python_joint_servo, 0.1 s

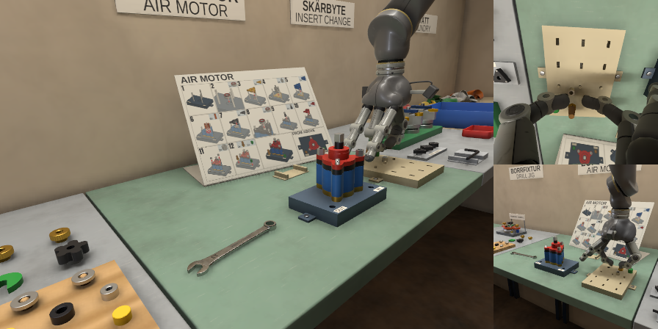R joints 59 62 34 100 -67 42 -91, 518 -285 54, 0 0 -100, 0 100 0, 19, tips 0 -22 158, 30 124 157, 0 20 160, -30 124 157. Torso joints 937. Base. Camera 160 424 250, 76 -58 -28, -62 -78 -7
arm.servo_j([1.023, 1.084, 0.593, 1.752, -1.173, 0.736, -1.596])
arm.gripper.move(0.019)
arm.move_thumb(0.000, -0.022, 0.158)
arm.move_index(0.030, 0.124, 0.157)
arm.move_middle(0.000, 0.020, 0.160)
arm.move_ring(-0.030, 0.124, 0.157)
torso.move(0.937)
base.move(0.000, 0.000, 0.000)

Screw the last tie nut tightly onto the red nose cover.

arm.servo_j([1.026, 1.103, 0.597, 1.730, -1.198, 0.749, -1.661])
arm.move_thumb(0.000, -0.023, 0.157)
arm.move_index(0.030, 0.124, 0.158)
arm.move_ring(-0.030, 0.125, 0.157)
